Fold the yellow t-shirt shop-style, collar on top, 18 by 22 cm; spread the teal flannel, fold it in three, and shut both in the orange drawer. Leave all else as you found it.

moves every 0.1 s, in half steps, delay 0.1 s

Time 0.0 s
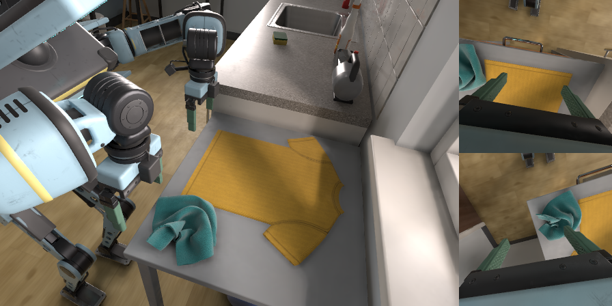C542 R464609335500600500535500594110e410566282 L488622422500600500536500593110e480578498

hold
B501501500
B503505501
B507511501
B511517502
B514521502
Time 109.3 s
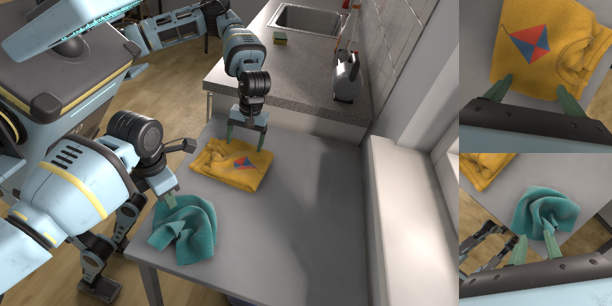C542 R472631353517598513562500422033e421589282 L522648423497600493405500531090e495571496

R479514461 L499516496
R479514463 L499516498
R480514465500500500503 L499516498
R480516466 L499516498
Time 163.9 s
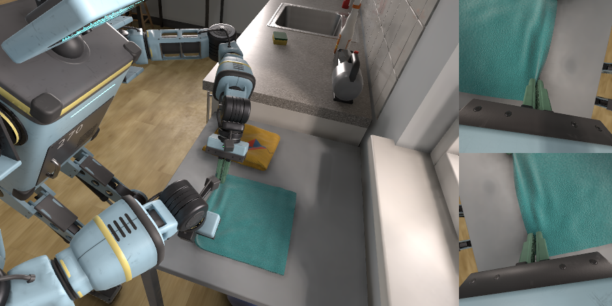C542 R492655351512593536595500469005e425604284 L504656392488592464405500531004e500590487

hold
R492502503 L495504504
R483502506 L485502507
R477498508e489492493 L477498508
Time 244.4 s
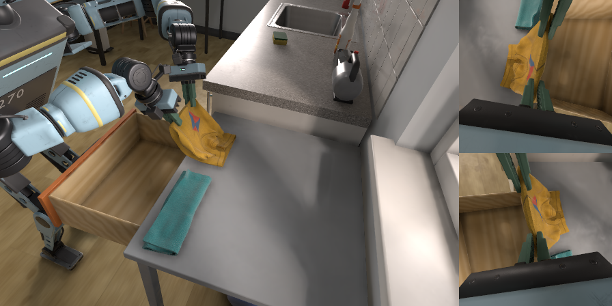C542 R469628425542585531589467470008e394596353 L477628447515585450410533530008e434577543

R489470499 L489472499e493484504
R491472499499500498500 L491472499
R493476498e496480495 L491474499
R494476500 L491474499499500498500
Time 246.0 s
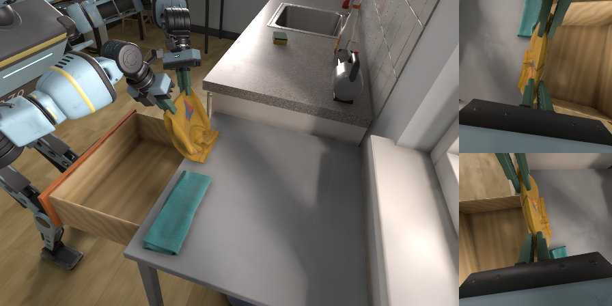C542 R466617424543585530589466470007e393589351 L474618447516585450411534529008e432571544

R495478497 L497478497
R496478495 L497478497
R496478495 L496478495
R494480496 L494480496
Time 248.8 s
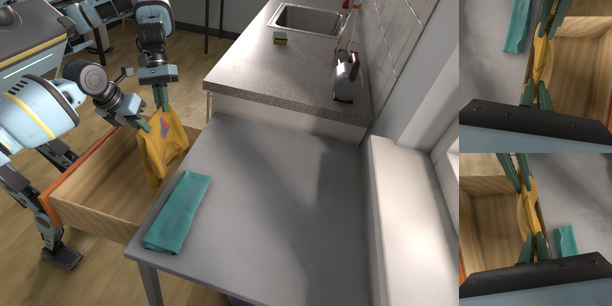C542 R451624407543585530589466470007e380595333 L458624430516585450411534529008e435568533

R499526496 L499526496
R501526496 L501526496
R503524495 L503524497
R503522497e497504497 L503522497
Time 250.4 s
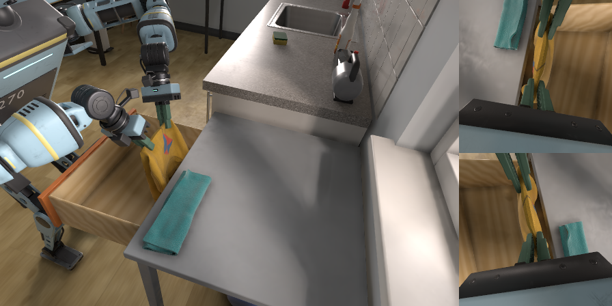C542 R452637405543585530589466470007e378602331 L460638428516585450411534529008e437574530

hold
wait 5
R503498503 L505498503
R508498506 L509498508
R513496508 L512496511
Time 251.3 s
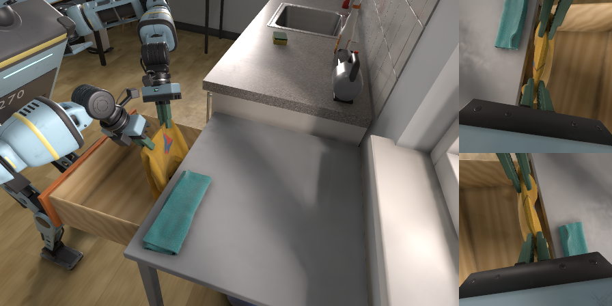C542 R452637406543585530589466470007e378601332 L460637428516585450411534529008e437574530

R514496510 L514496510
R514496512 L516496510
R514496512 L516498510
R514496512 L514498512
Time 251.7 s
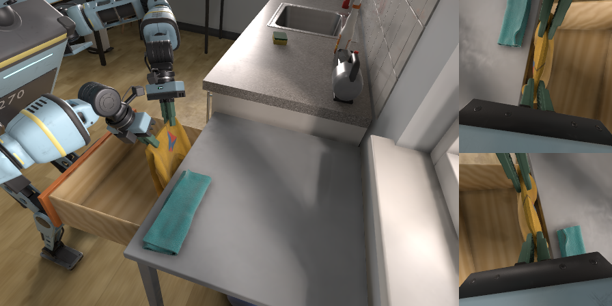C542 R455636408543585530589466470007e381601334 L463636431516585450411534529008e437574532

R516498511 L515498514e497496509
R516500511 L517498513
R517500513 L516500511
R514502512 L514502512
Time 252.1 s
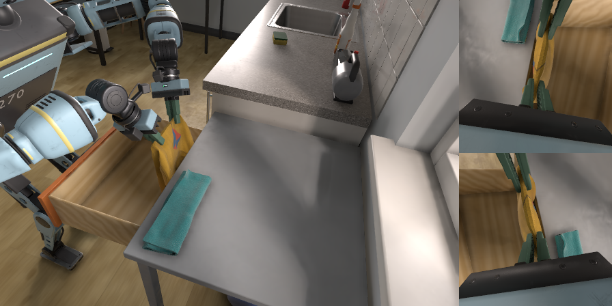C542 R459636411543585530589466470007e384601337 L467636433516585450411534529008e437574534

R514500512 L514500512
R514500510 L514500512
R514500510 L514502512
R512502511 L512502511
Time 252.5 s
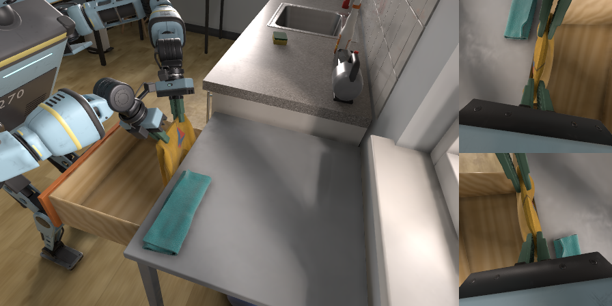C542 R462636413543585530589466470007e386601340 L470636436516585450411534529008e436576535

R511502507 L509502510
R506500504 L506500504
hold
R500500500
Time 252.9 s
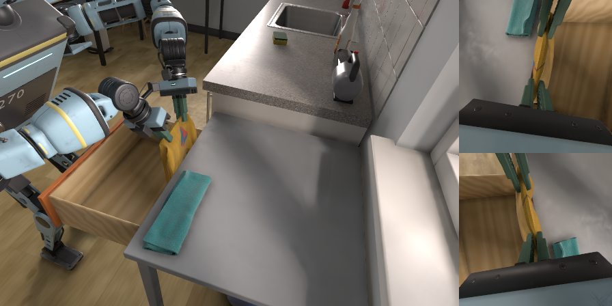C542 R464636415543585530589466470007e388601343 L471637437516585450411534529008e436577537

hold
hold
hold
hold
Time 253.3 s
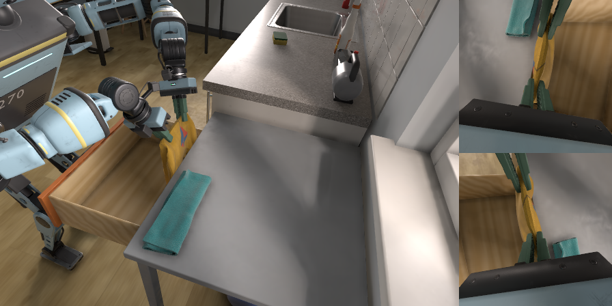C542 R464636415543585530589466470007e388601343 L471637437516585450411534529008e436577536

hold
hold
hold
hold
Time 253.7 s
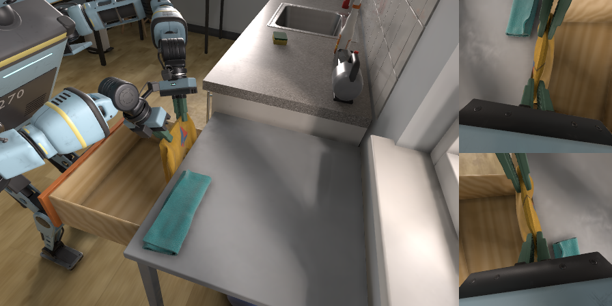C542 R464636415543585530589466470007e388601343 L471637437516585450411534529008e436576536

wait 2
R496506501 L496506501
R492514502 L492514502
R489518504 L489518504
R487516504 L487518504
R485516505 L485516507
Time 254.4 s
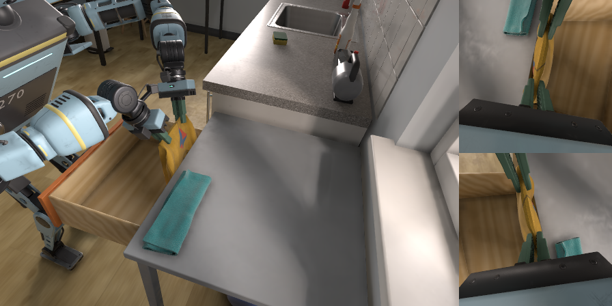C542 R462639415543585530589466470007e387602342 L470639438516585450411534529008e436577537

R483518506 L483516506
R481518506501500502500 L481518506501500502500
R479518507 L479518507
R479518507501500502500 L479518507501500502500
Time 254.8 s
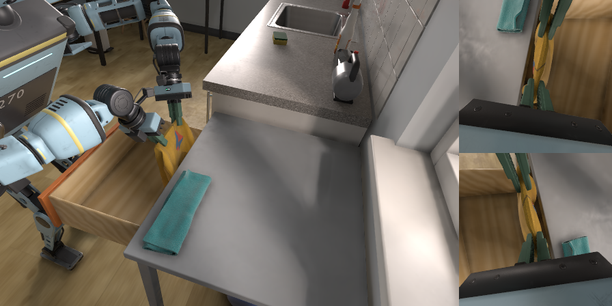C542 R459642416542585531589466470007e386604341 L466643439516585450410534529008e436578539

R479520507501500502500 L479518507501500502500
R479520507501500504500 L479520507501500504500e497496505
R478520509 L479520507e499500503
R477518507501500502500 L479518507501500502500e499506504
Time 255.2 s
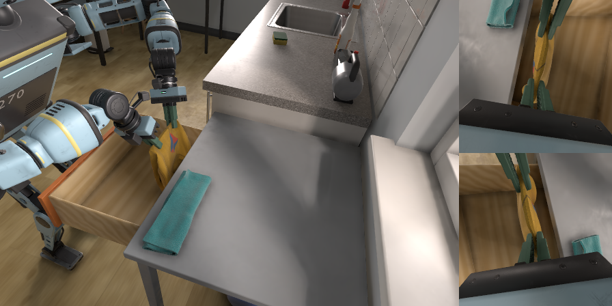C542 R454647418541586531590468470007e385606340 L462647440514586451410532529008e436579540

R479520507501500504500 L478520509501500504500e499506504
R479522507 L478522509
R477522507501500504500 L479520507501500504500
R477520507501500504500 L479522507
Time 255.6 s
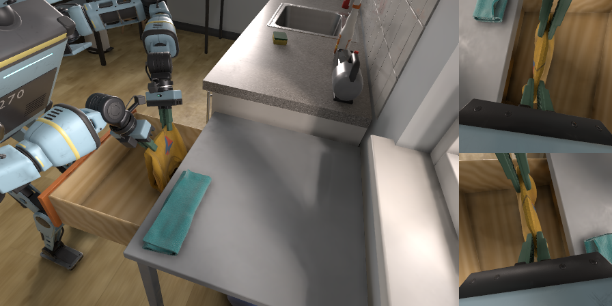C542 R450651419539587532591470470007e384609339 L457651442512586451409530530008e435580541

R479522507 L479522507501500504500
R481522506501498504500 L477522507
R481522506 L479520507501500504500
R481520506501500504500e497504499 L481520506
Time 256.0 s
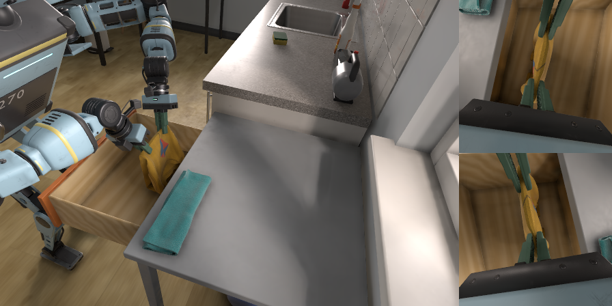C542 R445656421537587533591473470007e383612338 L453656444510587452409527530008e435582542

R481520506 L483520506501500504500
R483520506501500504500 L483520506
R483520506 L483520506501500504500
R485518505501500502500 L483518506
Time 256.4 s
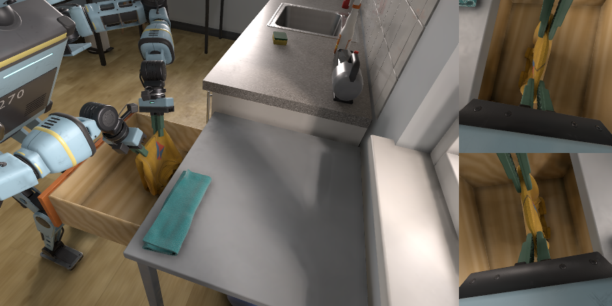C542 R441660422534588533592475470007e382613338 L449660445508588453408525530008e436584542

R485516505501500502500 L485516505501500504500
R485516505501500504500 L487514504
R489514504 L489514506
R494508502 L493510504501500502500
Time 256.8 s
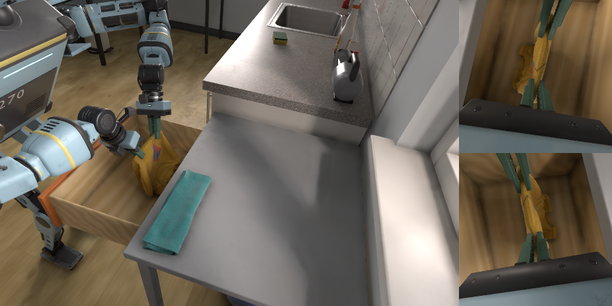C542 R438664423533588534593477470007e381615338 L446664446506588453407522530008e436586543

R498502501
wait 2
R500500500
hold
R496502501501500502500 L498502501
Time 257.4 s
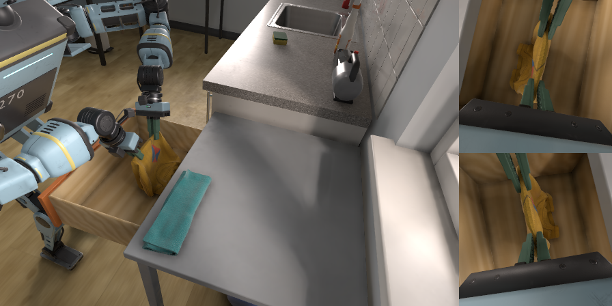C542 R437665423532588534593478469007e381616338 L445665446505588453407521530008e436586543

R492508502 L492506502501500502500
R489512504501500502500 L487512504
R485514505501500504500 L485514505501500504500e501498497
R485514505501500504500 L485514505e501502496
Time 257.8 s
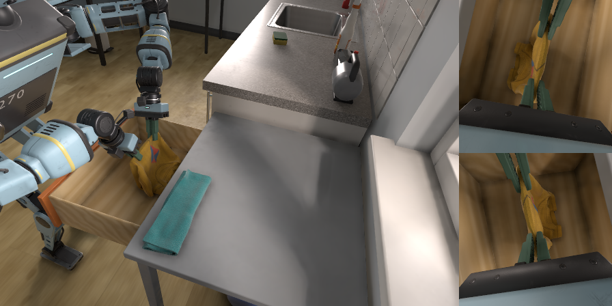C542 R435666424531589534593479469007e381617338 L443667447504589454407520530008e436587543

R485516505501500504500 L485514505501500504500e501502497
R483516506501500504500e498508501 L483516506501500504500e502508499
R481518506502500506500e499506503 L483518506501500504500
R483516506501500504500 L483518506501500504500
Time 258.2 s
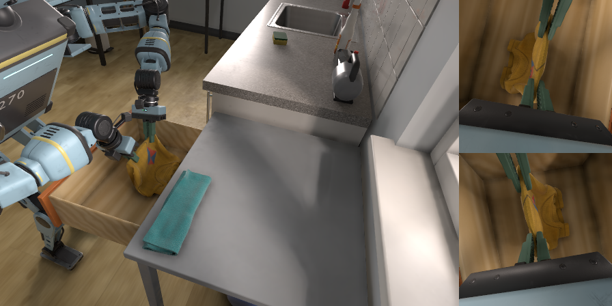C542 R432670425528589535594483469007e380619338 L439670448502589455406517531008e436588543

R481520506501500504500 L481520506502500506500
R481520506502500506500 L481520506502502506500
R481520506502500506500 L481520506502500506500
R482520508502500506500 L481520506502500506500
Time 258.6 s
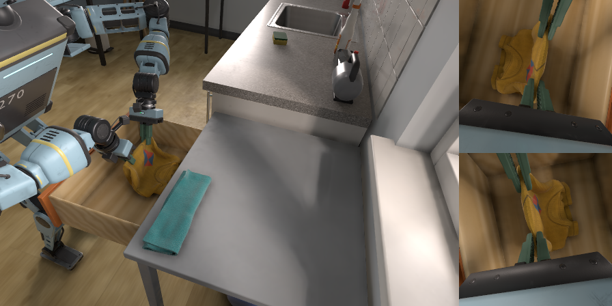C542 R428674426525590536594486469007e379621338 L435674449498590456406514531008e436590543

R482520508502500506500 L481520506502500506500
R481520506502500506500 L483520506502500506500
R483520506502500506500 L483518506502500506500
R485518505502500506500 L483518506502500506500
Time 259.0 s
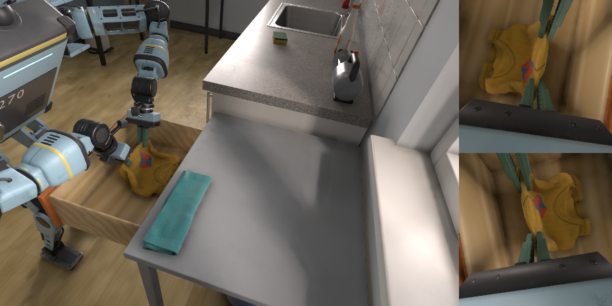C542 R424678428522590537595490469007e378624338 L432678450495590457405510531008e436593543

R485518505502500506500 L483518506502500506500
R485518505501500504500 L485518505
R485518505501500504500 L487516504501500504500
R487516504 L487516504501500504500
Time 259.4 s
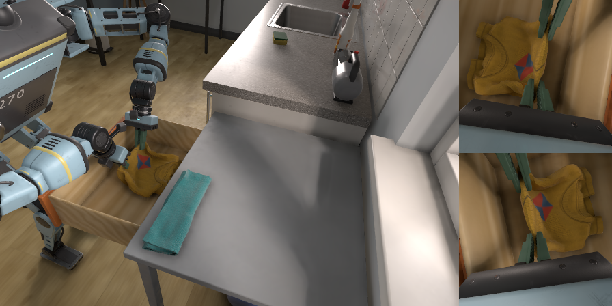C542 R420682429518590539595494469007e377626339 L428682452492590458405506531008e436595542

R489514504501500502500 L489514504501500504500
R492510502501500502500 L490510503
R496504501
hold
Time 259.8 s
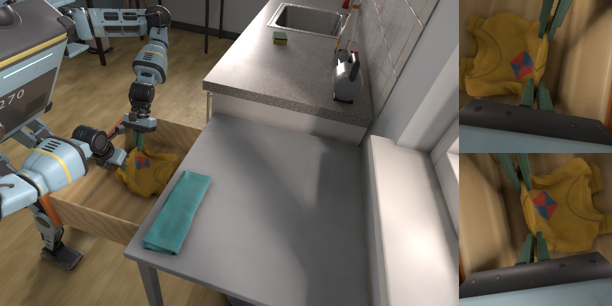C542 R418685430517591539595496469007e376628339 L426685452490590458405504531008e436597542

L501500502
hold
R500500500500500500509 L500500500500500500508
hold
hold
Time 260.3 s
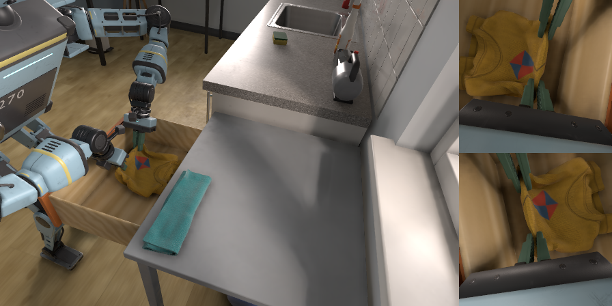C542 R418685430517591539595496469007e376628339 L426685452490590458405504531008e436597542

hold
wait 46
R500500500500500500512 L500500500500500500512
hold
hold
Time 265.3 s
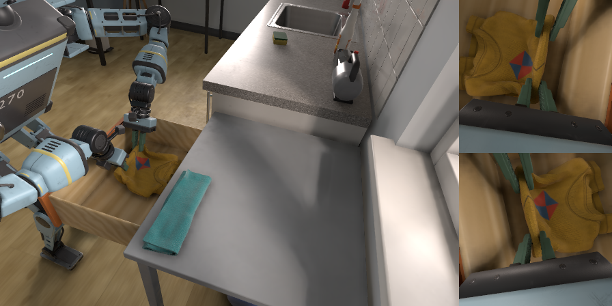C542 R418685430517591539595496469026e376628339 L426685452490590458405504531016e436597542

hold
hold
hold
R500500500500500500514 L500500500500500500514
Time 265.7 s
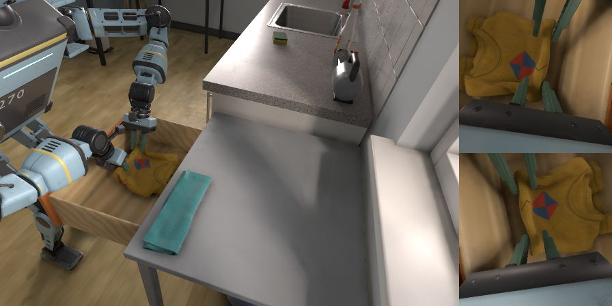C542 R418685430517591539595496469028e376628339 L426685452490590458405504531028e436597542

hold
hold
hold
R500500500500500500514 L500500500500500500514
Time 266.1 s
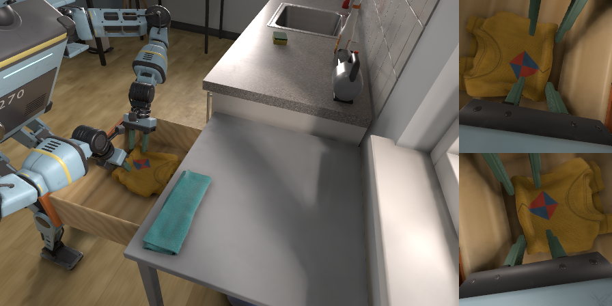C542 R418685430517591539595496469042e376628339 L426685452490590458405504531042e436597542

hold
hold
hold
R500500500500500500512 L500500500500500500512
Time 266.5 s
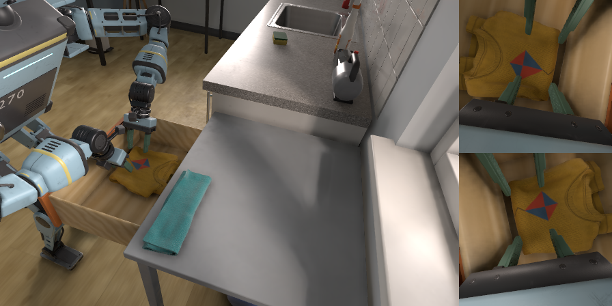C542 R418685430517591539595496469056e376628339 L426685452490590458405504531056e436597542

hold
hold
hold
R500500500500500500508 L500500500500500500508
hold
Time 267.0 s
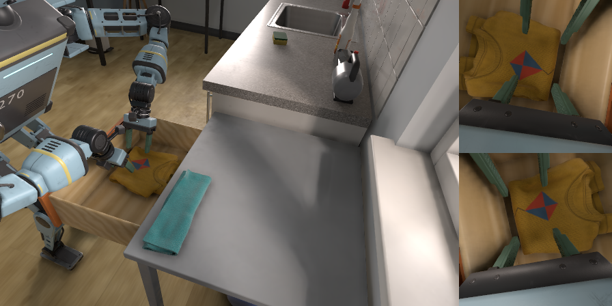C542 R418685430517591539595496469068e376628339 L426685452490590458405504531068e436597542

hold
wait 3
R503498491501500502497 L507498502506500498497e504488488
R505498482501500502495 L515498506510500499500e506484485
R507496477 L521496506512500498500e506482485
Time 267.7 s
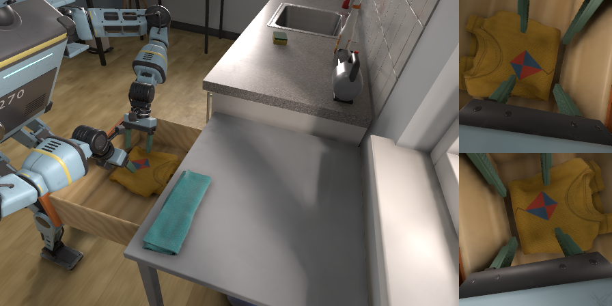C542 R418685429516591539595497469073e376628338 L426685453490591460405504531073e437596542

R508496479499500503497 L521498508512500498495e505486484
R509496476 L522498510514500498500
R508498474501500502496 L525498511514500498497
R510500472501500502500 L526498508516500497500
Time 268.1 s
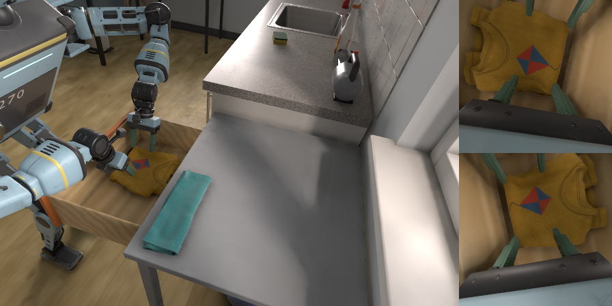C542 R420684424515591539595498469068e375626336 L431684454491594468405502531068e438593538

R510500472499500503497 L526500508516500497497
R512500471499500503500 L527500510516500497500
R512500471499500503496 L529500512516500497497
R513502468 L529500512517500494500
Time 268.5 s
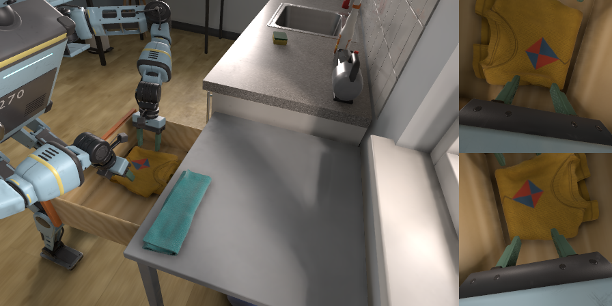C542 R422684418513591539595499469061e373625333 L437684456493598479405500531062e439591534

R517504467498500501497 L532502513517500494497
R517506467498500501500 L533504512517500494500
R517508467496500501497 L532506513517500494497
R515510470 L532506513517500494500
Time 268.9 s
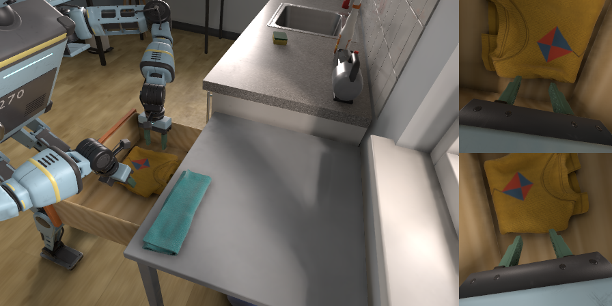C542 R425685411513592538595500469054e371624331 L443684459497600492405500532056e440589529

R513510475498500501500 L532506513515500495497
R509514482498500501500e502496499 L527508510515500493500e502510480
R507518489 L523512507515500493500e504516480
R506524494 L520520502511500496500e504530486
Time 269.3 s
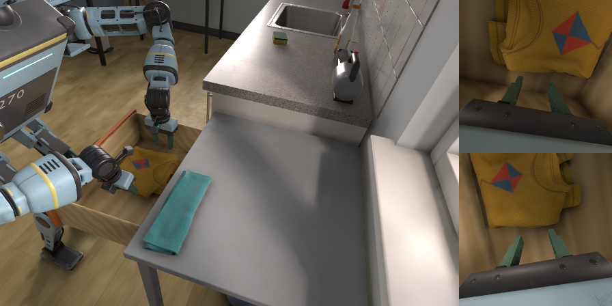C542 R428687406512593536595500469051e370623330 L450686462501600503405500531050e441589524

R504530494 L517526501508500498500
R501528497 L511534501
R500524500 L506534500502500499500
R501524502 L502534499
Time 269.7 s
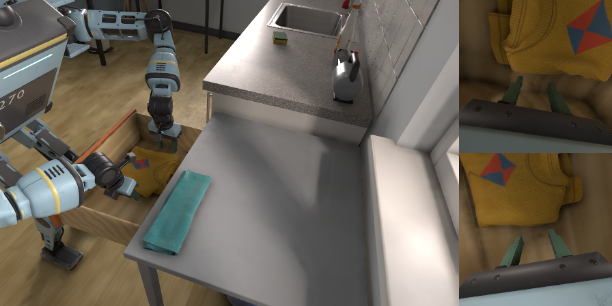C542 R429692405512593536595500469051e370625331 L453691462503600509405500531050e442595521

R501520502 L499530498
R501512502 L499518498
hold
hold
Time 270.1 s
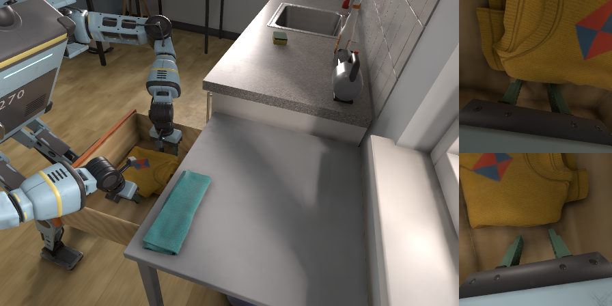C542 R429696405512593536595500469051e370627332 L453697462503599510405500531050e442599519

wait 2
R501500504
R502500508 L499500498
R503500510 L499500496
R503500510 L499500496
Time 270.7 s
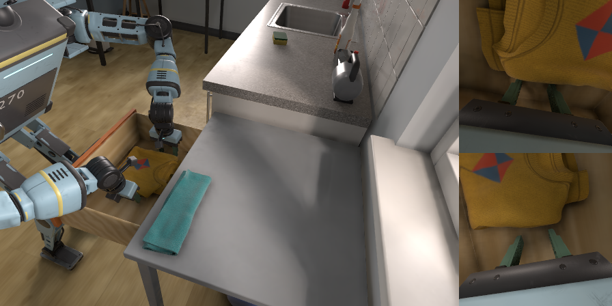C542 R430696406512593536595500469051e371627333 L453697461503599510405500531050e442599519

R503500510 L499500496
R504500511 L499500496
R506500511 L499500496
R504500511 L499500496
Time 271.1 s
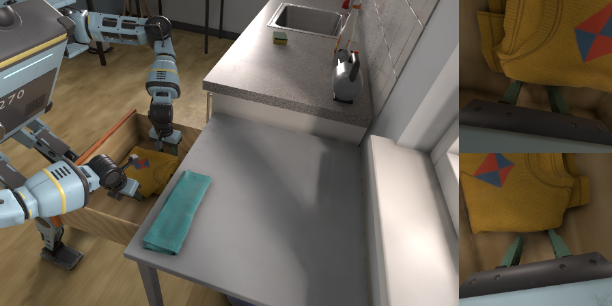C542 R430696408512593536595500469051e372628334 L453697461503599510405500531050e442599519

R504500513 L498500494
R504500513 L498500494
R504500511500500500497 L499500496
R504500511500500500496 L499500496
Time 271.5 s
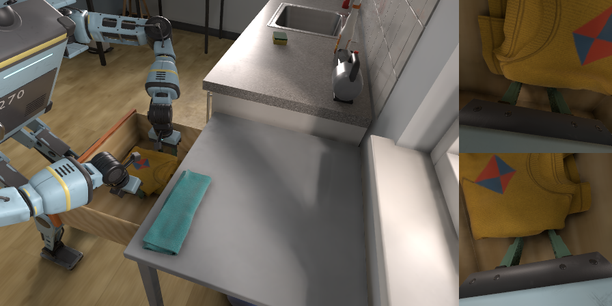C542 R431696411512593536595500469051e374628336 L453697460503599510405500531050e442599518

R504500513500500500508 L498500494
R504500513500500500503
R504500511 L499500496
R503500510 L499500496
